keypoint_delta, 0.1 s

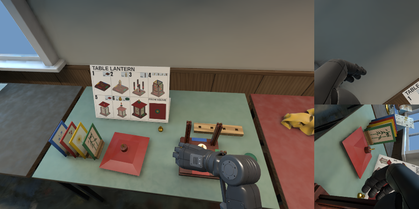R 78 580 249, 8 84 54, -99 0 13, 36, tips 15 22 124, 21 73 125, 4 72 125, -12 73 122, -28 75 109. L -447 164 393, 11 87 49, -19 50 -85, 96, tips 15 12 123, 21 -106 124, 4 -106 125, -13 -107 122, -28 -104 102. Base. Camera 750, -5 75 66, 100 6 0

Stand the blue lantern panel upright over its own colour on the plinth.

R476473490505500498496500499t500500500i500500500m500500500r500500500l500499500 L500500499 B500500500
